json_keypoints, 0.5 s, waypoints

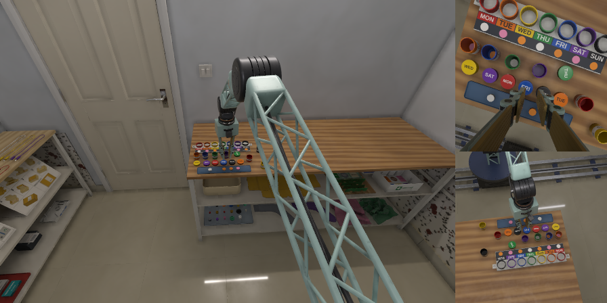R 1032 150 73, 1 1 -100, 19 -98 0, 29. Camera 66 205 870, 78 -5 -62, -6 -100 0
{"arm": {"points": [1031.1, 149.4, 192.6, 1027.6, 174.2, 72.7, 1037.1, 126.0, 72.5]}}

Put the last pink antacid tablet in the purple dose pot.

{"arm": {"points": [976.5, 86.6, 176.1, 971.5, 110.9, 56.1, 981.1, 62.6, 56.0]}}
